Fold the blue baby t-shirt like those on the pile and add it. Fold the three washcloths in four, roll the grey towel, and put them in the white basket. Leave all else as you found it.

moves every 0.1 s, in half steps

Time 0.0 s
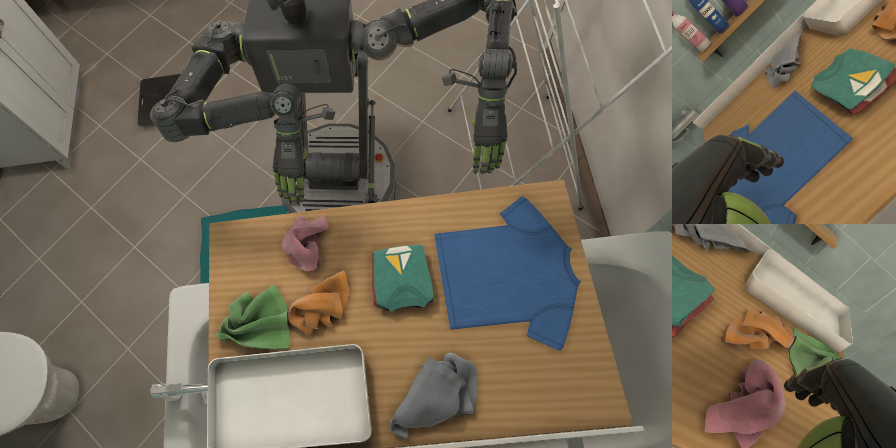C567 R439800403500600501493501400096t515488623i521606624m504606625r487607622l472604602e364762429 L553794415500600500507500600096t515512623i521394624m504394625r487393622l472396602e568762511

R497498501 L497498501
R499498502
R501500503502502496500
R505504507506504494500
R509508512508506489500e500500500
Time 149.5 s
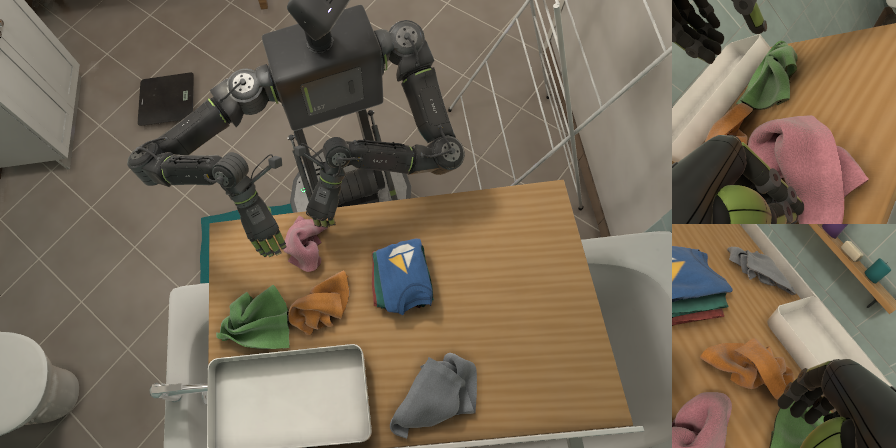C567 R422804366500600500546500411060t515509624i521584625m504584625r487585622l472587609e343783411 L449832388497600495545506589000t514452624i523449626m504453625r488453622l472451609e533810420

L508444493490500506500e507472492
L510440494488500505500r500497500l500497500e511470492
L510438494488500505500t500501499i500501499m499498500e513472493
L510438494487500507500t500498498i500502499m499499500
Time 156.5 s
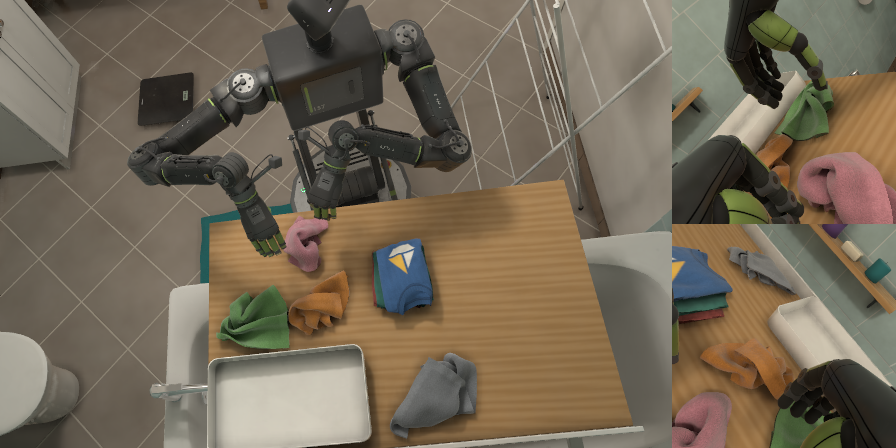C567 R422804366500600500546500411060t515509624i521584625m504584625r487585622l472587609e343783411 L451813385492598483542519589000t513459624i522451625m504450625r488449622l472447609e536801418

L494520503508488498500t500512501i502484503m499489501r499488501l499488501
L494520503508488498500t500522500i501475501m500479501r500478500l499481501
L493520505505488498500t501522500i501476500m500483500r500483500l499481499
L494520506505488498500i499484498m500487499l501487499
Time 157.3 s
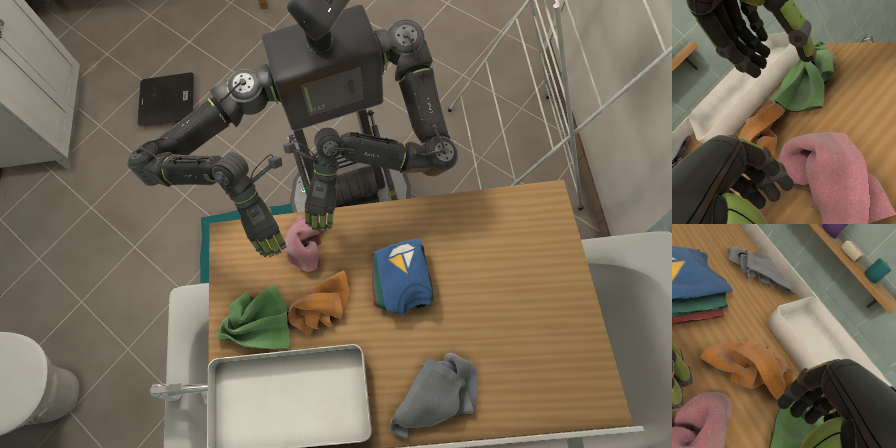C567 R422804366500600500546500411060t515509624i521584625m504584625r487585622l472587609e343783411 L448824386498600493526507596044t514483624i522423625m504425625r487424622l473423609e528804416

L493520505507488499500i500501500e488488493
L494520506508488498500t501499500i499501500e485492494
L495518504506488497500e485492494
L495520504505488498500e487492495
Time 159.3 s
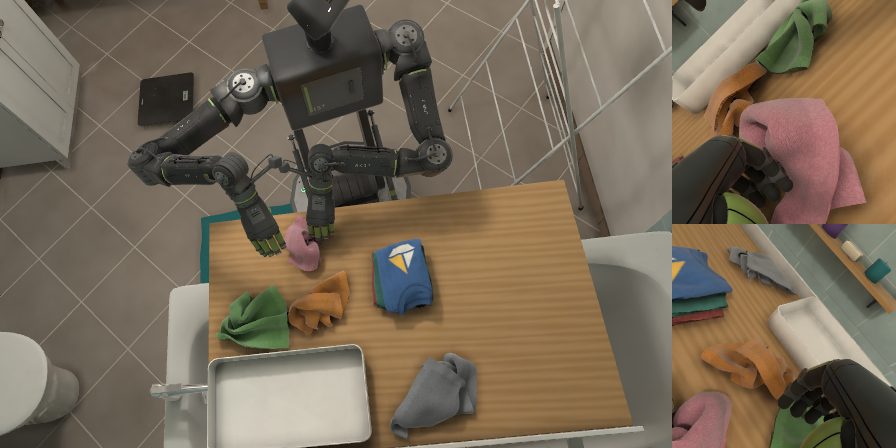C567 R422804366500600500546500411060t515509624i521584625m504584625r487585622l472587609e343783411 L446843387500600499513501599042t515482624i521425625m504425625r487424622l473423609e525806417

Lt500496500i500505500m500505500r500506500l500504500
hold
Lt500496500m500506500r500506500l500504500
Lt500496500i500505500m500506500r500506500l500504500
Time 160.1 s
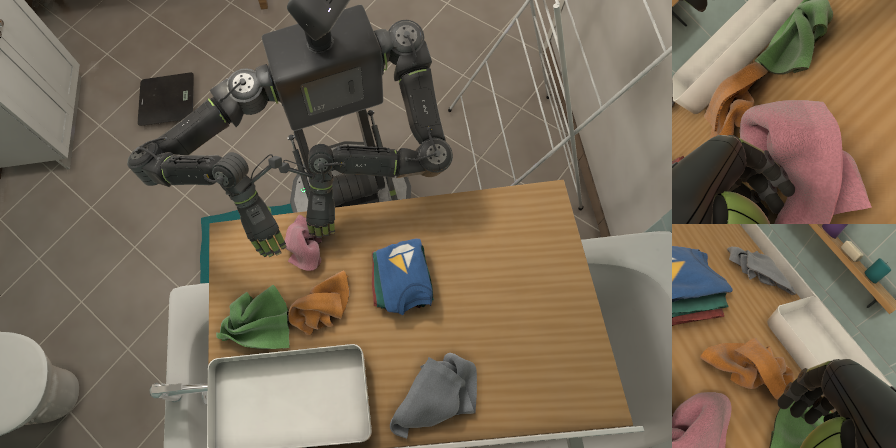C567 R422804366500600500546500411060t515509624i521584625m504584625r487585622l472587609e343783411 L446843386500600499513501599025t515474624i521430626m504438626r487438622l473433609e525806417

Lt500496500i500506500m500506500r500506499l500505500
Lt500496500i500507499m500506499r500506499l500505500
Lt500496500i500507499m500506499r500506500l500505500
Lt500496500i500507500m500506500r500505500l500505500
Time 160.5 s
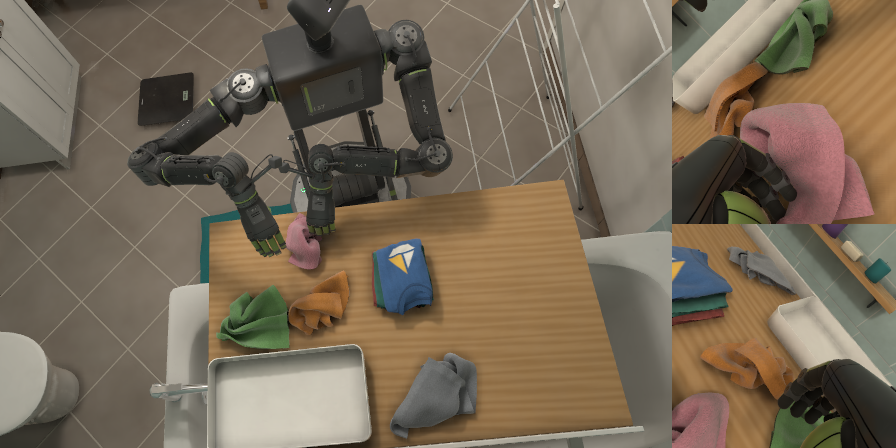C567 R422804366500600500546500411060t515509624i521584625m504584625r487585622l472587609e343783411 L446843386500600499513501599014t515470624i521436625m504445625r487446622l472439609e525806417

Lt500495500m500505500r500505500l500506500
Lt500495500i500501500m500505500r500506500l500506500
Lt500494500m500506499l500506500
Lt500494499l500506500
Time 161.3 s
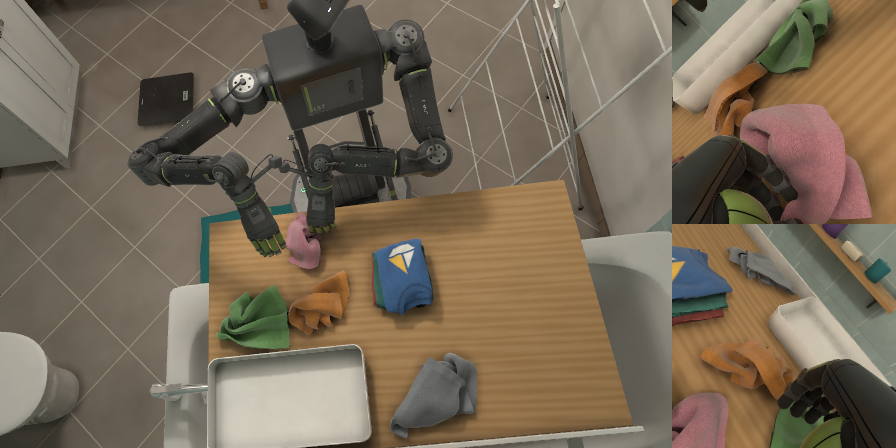C567 R422804366500600500546500411060t515509624i521584625m504584625r487585622l472587609e343783411 L446842387500600499513501599006t515464625i521437626m503449627r487452622l472450610e525806417

Lt504463481i499521492m502514492
Lt505461479i499521492m501515492
hold
hold
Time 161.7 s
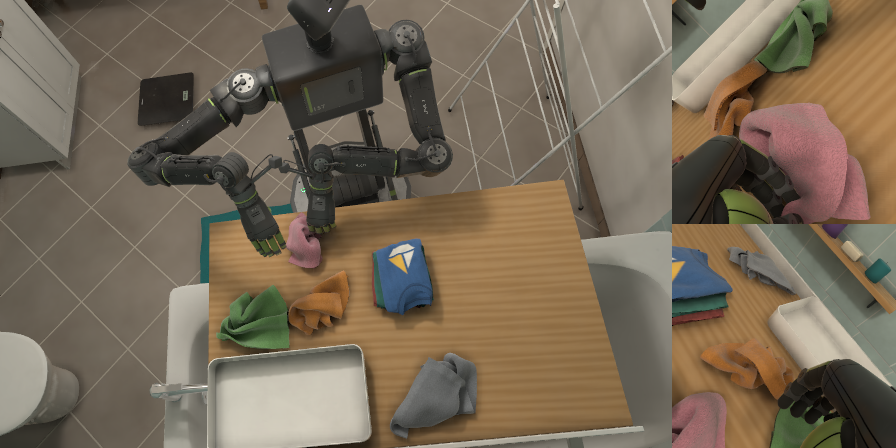C567 R422804366500600500546500411060t515509624i521584625m504584625r487585622l472587609e343783411 L446843387500600500513500599000t517461624i523442625m505448628r487451622l473450610e525806417

hold
Lm500516491
hold
Lr500501500
Ll500501500
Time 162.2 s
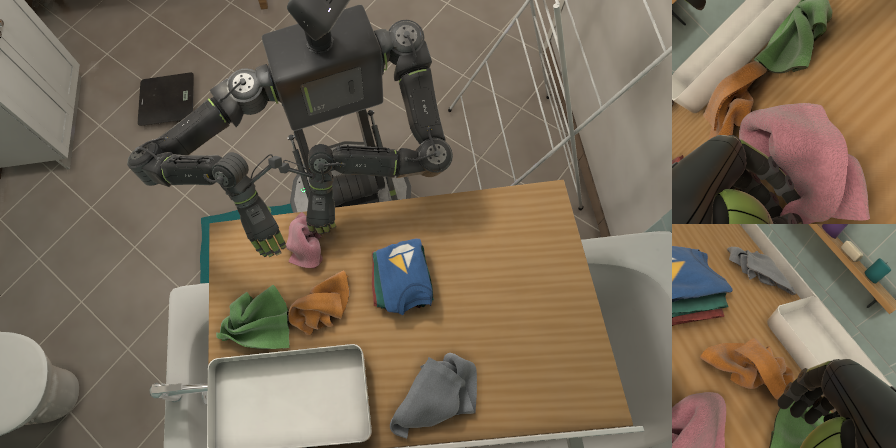C567 R422804366500600500546500411060t515509624i521584625m504584625r487585622l472587609e343783411 L446843387500600500513500599000t516460624i523442625m502449627r487452622l473450610e525806417

hold
hold
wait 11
L502492501
L502480501
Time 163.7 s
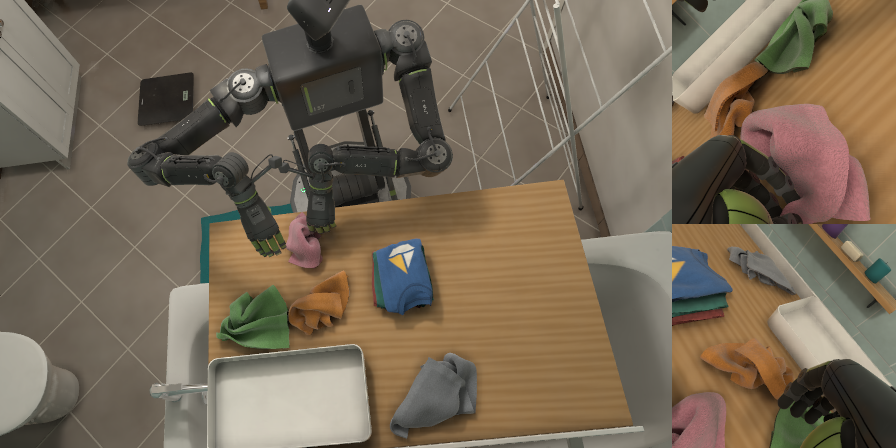C567 R422804366500600500546500411060t515509624i521584625m504584625r487585622l472587609e343783411 L446842386500600500513500599000t516460624i523442625m502449627r487452622l473451610e525806417

L500474500
L500470500
L503470499
L503472499
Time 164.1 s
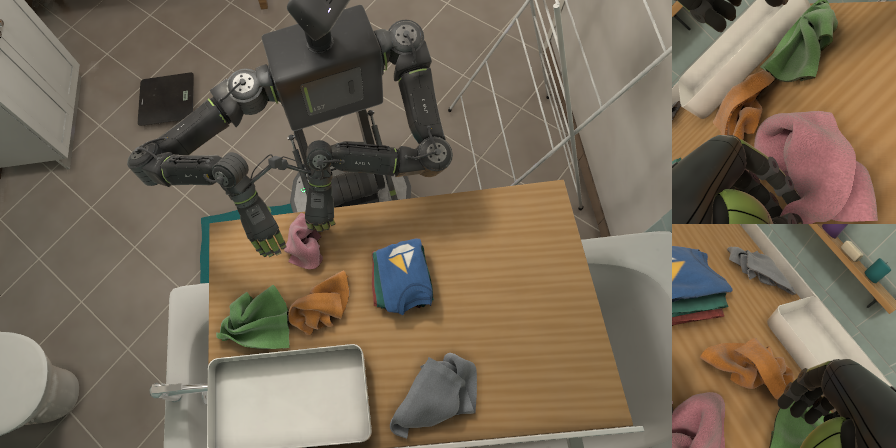C567 R422804366500600500546500411060t515509624i521584625m504584625r487585622l472587609e343783411 L446836386500600500513500599000t516460624i523442625m502449627r487452622l473451610e525803416

L502482501
hold
hold
hold
L513476498496504500500e513482498
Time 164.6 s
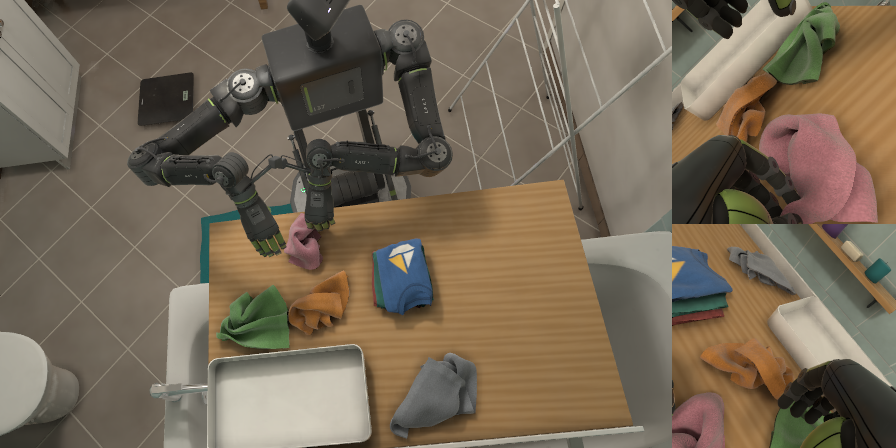C567 R422804366500600500546500411060t515509624i521584625m504584625r487585622l472587609e343783411 L446834386500600500514500599000t516460624i523442625m502449627r487452622l473451610e525802415

L525456495492508502500e528472499
L532448495489508503500
L531448497490508501500
L530448496490508501500
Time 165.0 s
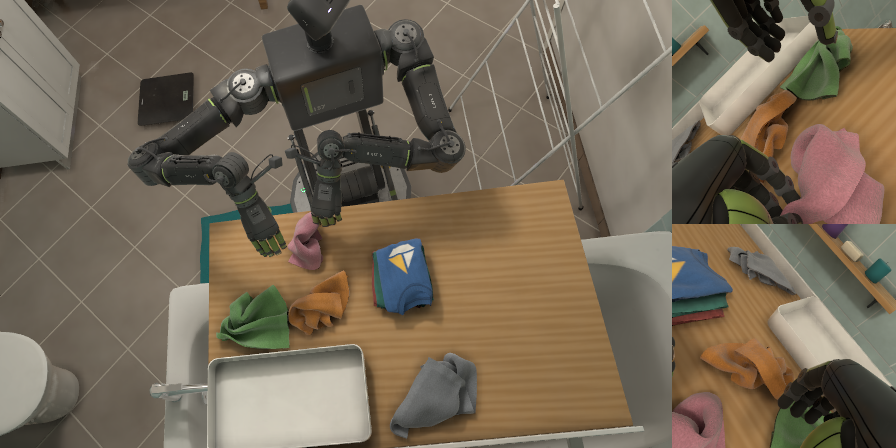C567 R422804366500600500547500411060t515509624i521584625m504584625r487585622l472587609e343783411 L453823384498600492520508598000t516460624i523442625m502449627r487452622l473451610e532797416

L530450496492508502500
L531448497492508502500
L530446498490508501500
L530446500489508503500
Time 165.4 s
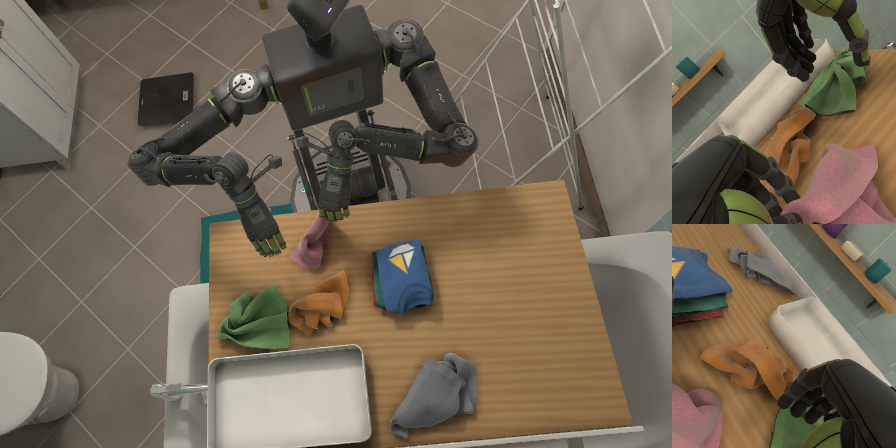C567 R422804366500600500546500411060t515509624i521584625m504584625r487585622l472587609e343783411 L459812383496599485526515595000t516460624i523442625m502449628r487452622l473451610e539792417

L530444500488506505500
L530442500486504504500e535474512
L530442500486504504500
L530440500488506505500
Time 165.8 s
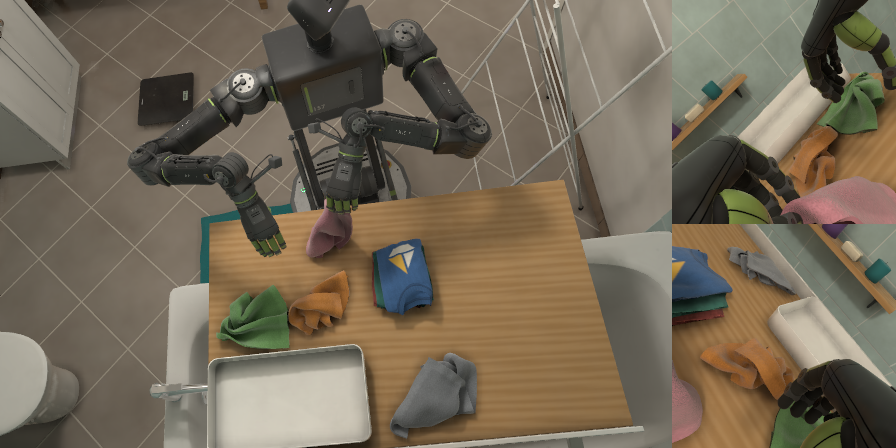C567 R422804366500600500546500411060t515509624i521584625m504584625r487585622l472587609e343783411 L465799382492597476529525592000t516460624i523442625m502449628r487452622l473451610e547787420

L531440501489506503500
L530440503487504502500i497518492
L530442503486504504500
L533444502488506505500
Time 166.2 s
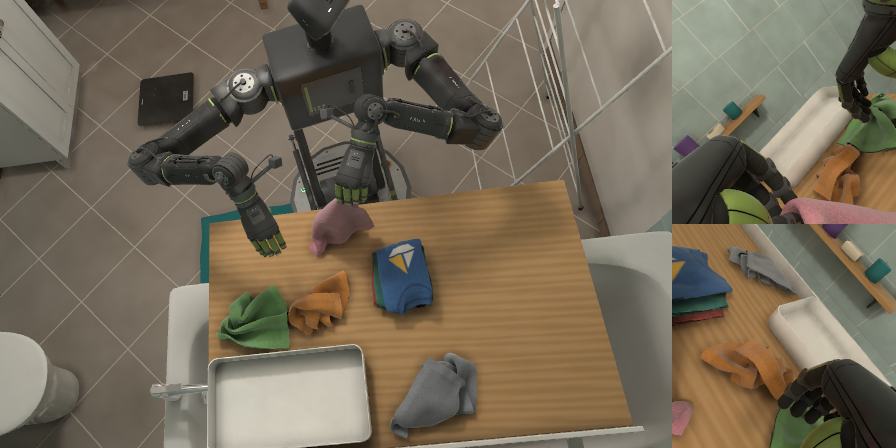C567 R422804366500600500546500411060t515509624i521584625m504584625r487585622l472587609e343783411 L472786382488594467532535588000t515459624i520442625m502449627r487452622l473451610e553783424

L538444502488506505500
L540446501488502505500
L545450501489500503500
L546452502489500503500
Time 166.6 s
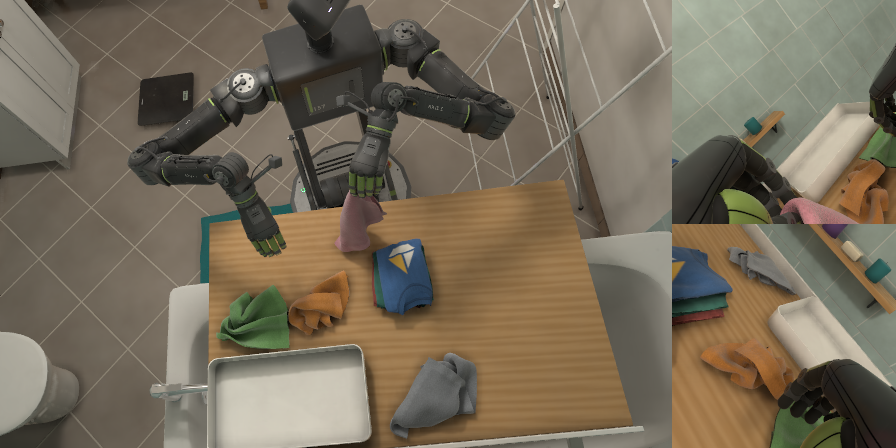C567 R422804366500600500546500411060t515509624i521584625m504584625r487585622l472587609e343783411 L480775381485590460532543584000t515459624i520442625m502449628r487452622l473451610e561781429

L548454503491500504500
L550454504491500504500e537492533
L553454503491500504500e536492535
L553454503489500503500e535494537
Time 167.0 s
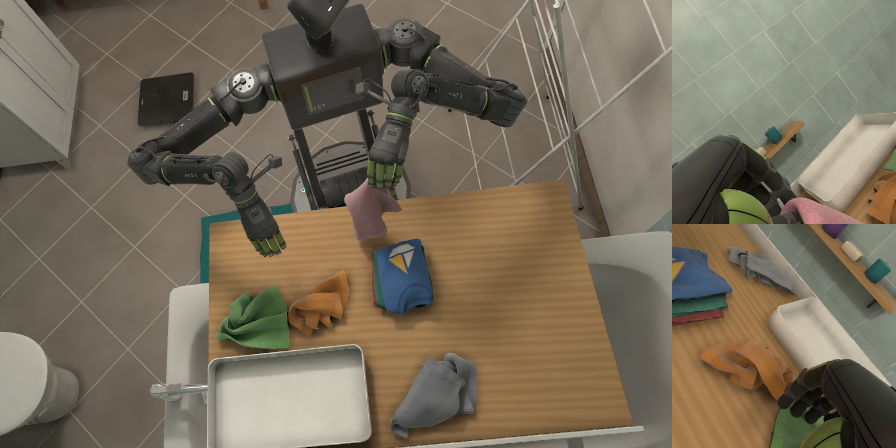C567 R422804366500600500546500411060t515509624i521584625m504584625r487585622l472587609e343782411 L491765381482587454531550581000t515459624i520442625m502449628r487452622l473451610e568779436

L554458502489500503500e528500533
L554460502491500504500e526504532
L556464498491500504500
L558474497492498502500
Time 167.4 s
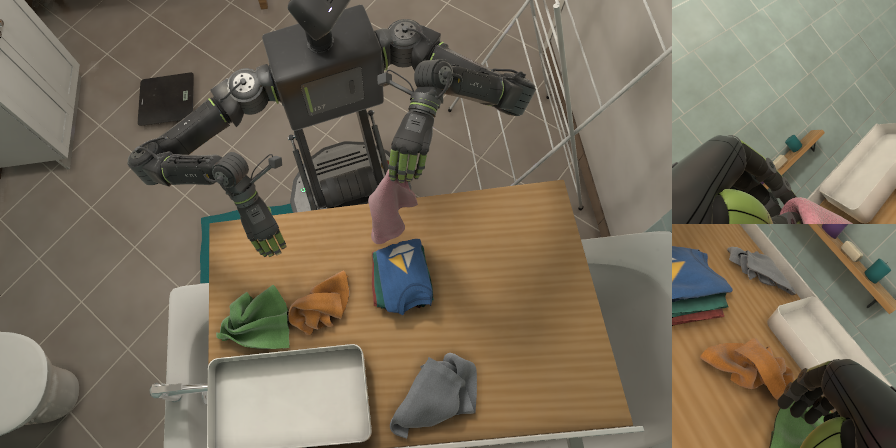C567 R422804366500600500546500411060t515509624i521584625m504584625r487585622l472587609e343783411 L503757381480583447530556577000t516459624i520442625m502449628r487452622l473451610e575780443

L561480497495496502500
L563484493496496503500
L566488492497496501500
L566490492496496500500
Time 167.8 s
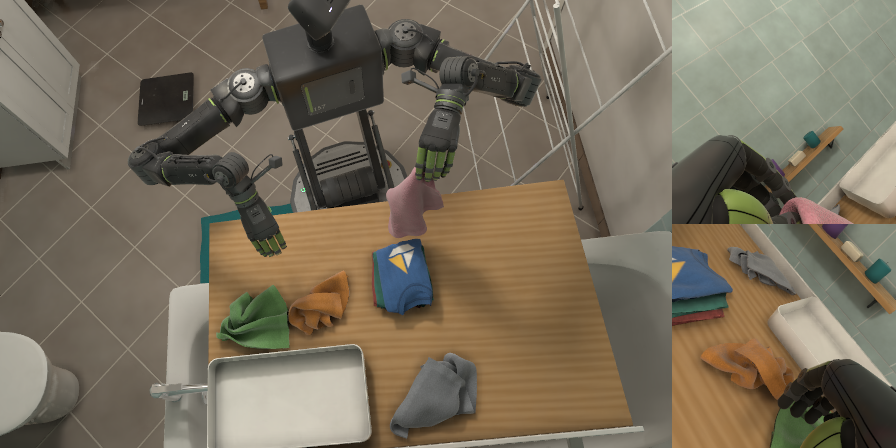C567 R422804366500600500546500411060t515509624i521584625m504584625r487585622l472587609e343783411 L517754379481581445527559576000t515459624i520442625m502448628r487452622l473451610e580782451

L566494492495496502500
L566492492496496503500
L566492492497496501500
L566492492496496500500
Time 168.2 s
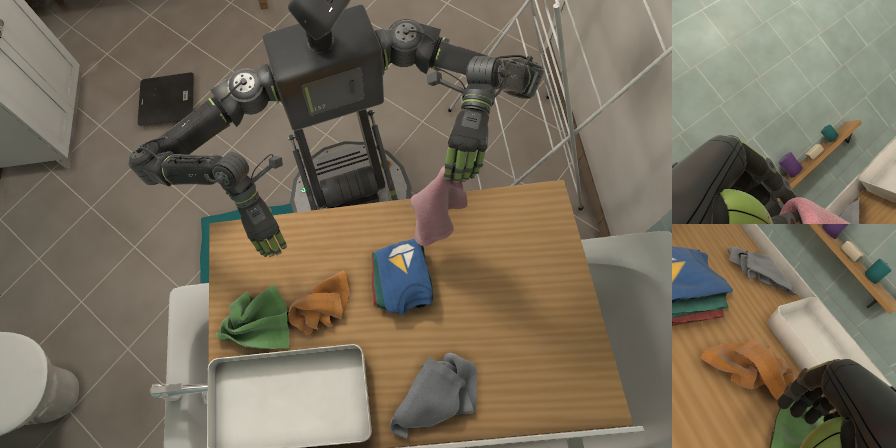C567 R422804366500600500546500411060t515509624i521584625m504584625r487585622l472587609e343783411 L532752376481579442524561575000t515459624i520442625m502448628r487452622l473451610e583784458

L564494491497496501500
L564492491497494501500
L564492491495496502500
L565492494495496502500
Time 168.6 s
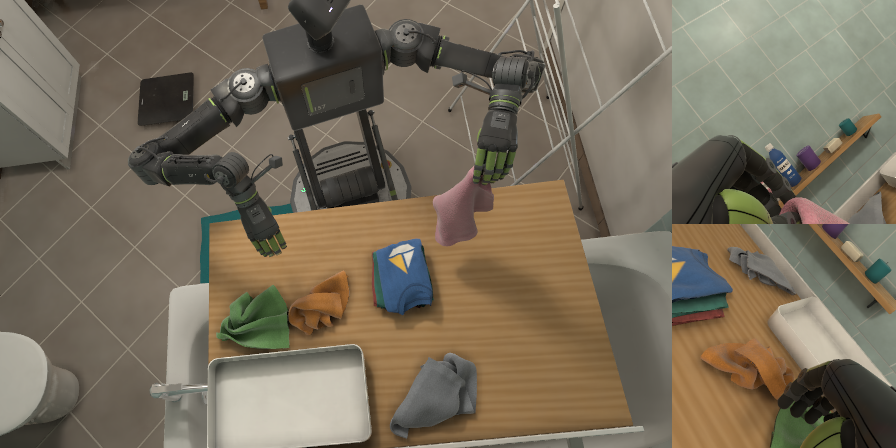C567 R422804366500600500546500411060t515509624i521584625m504584625r487585622l472587609e343783411 L546751374482577439521564574000t515459624i520442625m502448628r487452622l473451610e585786464

L560492494497496501500
L538494498
hold
L499498502
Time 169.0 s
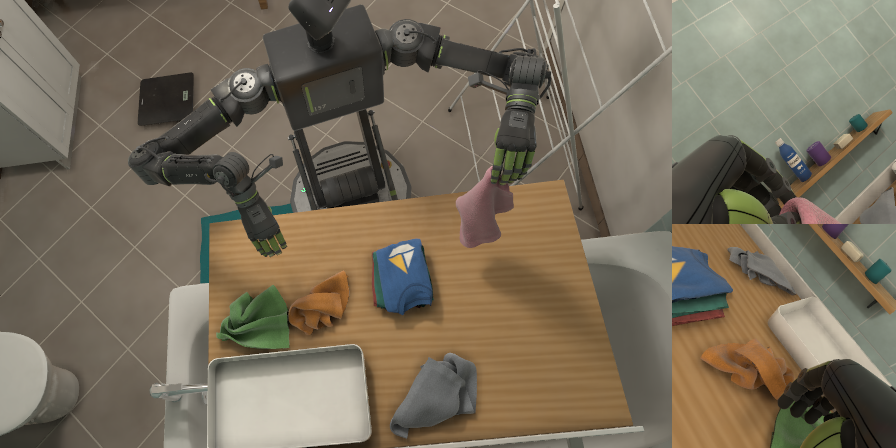C567 R422804366500600500546500411060t515509624i521584625m504584625r487585622l472587609e343783411 L553750373483577438520564574000t515459624i520442625m502448628r487452622l473451610e586787465

hold
hold
hold
L497498501
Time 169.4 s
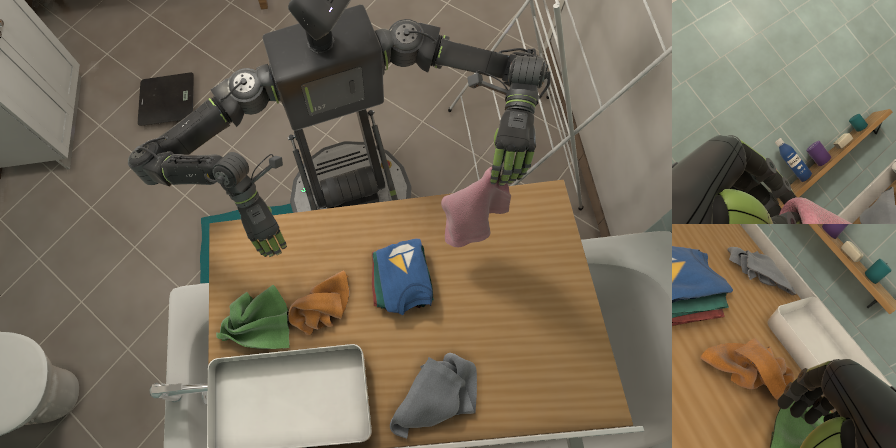C567 R422804366500600500546500411060t515509624i521584625m504584625r487585622l472587609e343783411 L553750373483577438520564574000t515459624i520442625m502448628r487452622l473451610e586787465

hold
hold
L498498504
hold
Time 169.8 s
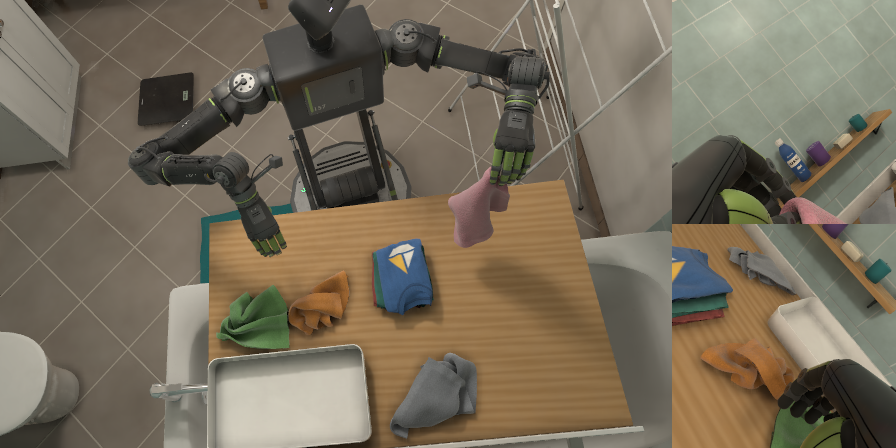C567 R422804366500600500546500411060t515509624i521584625m504584625r487585622l472587609e343783411 L553750373483577438520564574000t515459624i520442625m502448628r487452622l473451610e586787465

hold
hold
hold
hold
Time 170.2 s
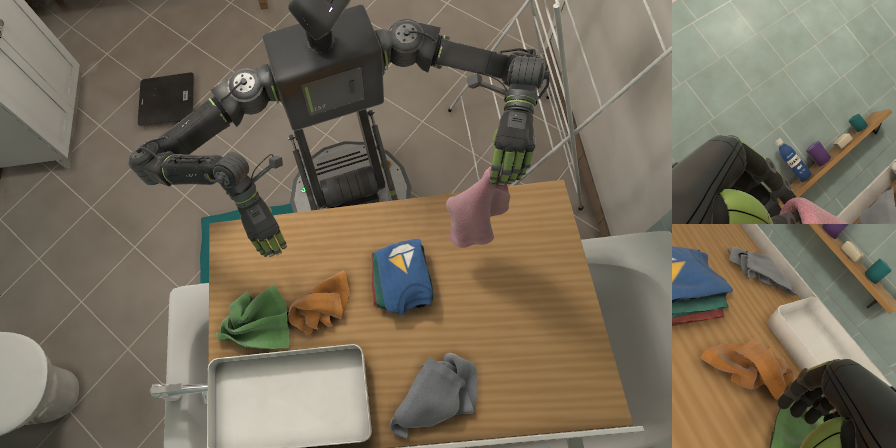C567 R422804366500600500546500411060t515509624i521584625m504584625r487585622l472587609e343783411 L553750373483577438520564574000t515459624i520442625m502448628r487452622l473451610e586787465

hold
hold
hold
hold
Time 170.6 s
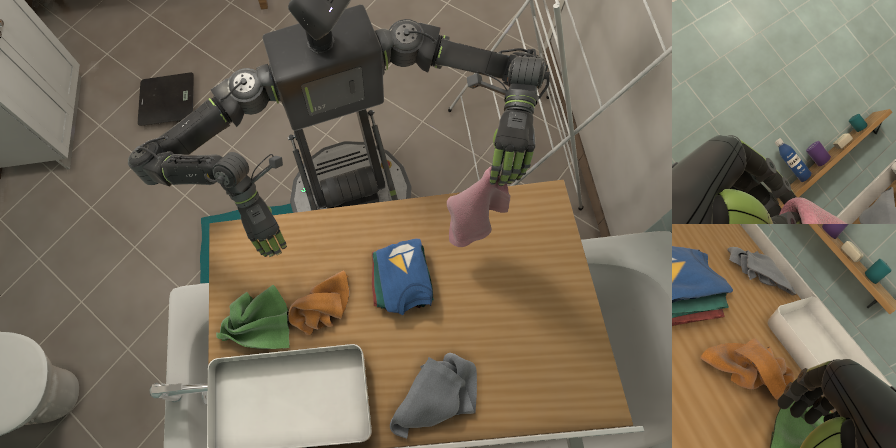C567 R422804366500600500546500411060t515509624i521584625m504584625r487585622l472587609e343783411 L553750373483577438520564574000t515459624i520442625m502448628r487452622l473451610e586787465

hold
hold
hold
hold
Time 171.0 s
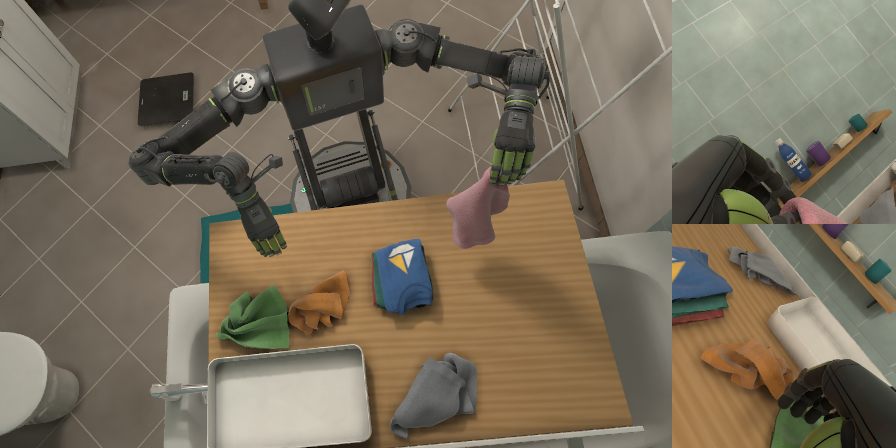C567 R422804366500600500546500411060t515509624i521584625m504584625r487585622l472587609e343783411 L553750373483577438520564574000t515459624i520442625m502448628r487452622l473451610e586787465

hold
hold
hold
hold
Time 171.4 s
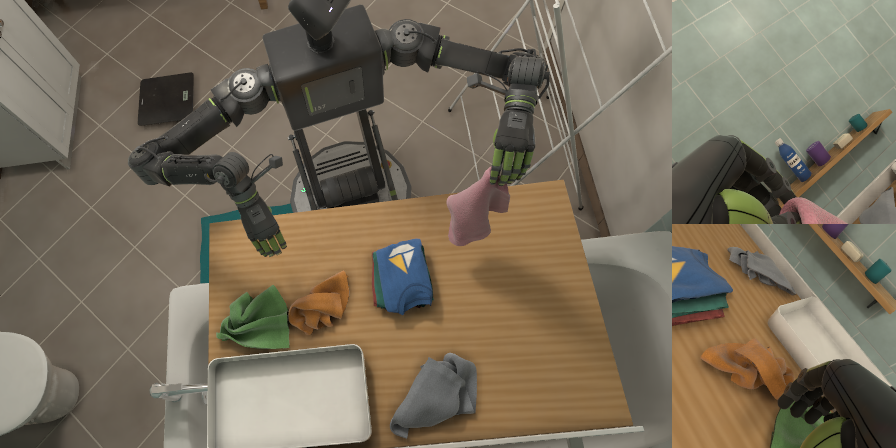C567 R422804366500600500546500411060t515509624i521584625m504584625r487585622l472587609e343783411 L553750373483577438520564574000t515459624i520442625m502448628r487452622l473451610e586787465

hold
hold
hold
hold
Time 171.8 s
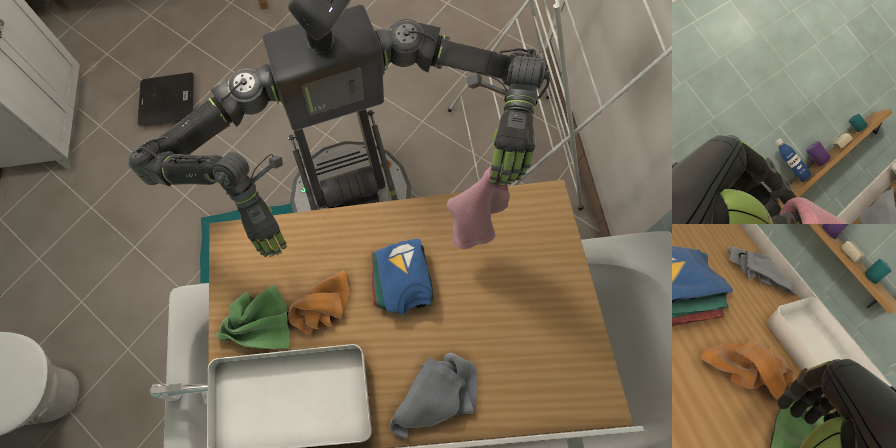C567 R422804366500600500546500411060t515509624i521584625m504584625r487585622l472587609e343783411 L553750373483577438520564574000t515459624i520442625m502448628r487452622l473451610e586787465

hold
hold
hold
hold
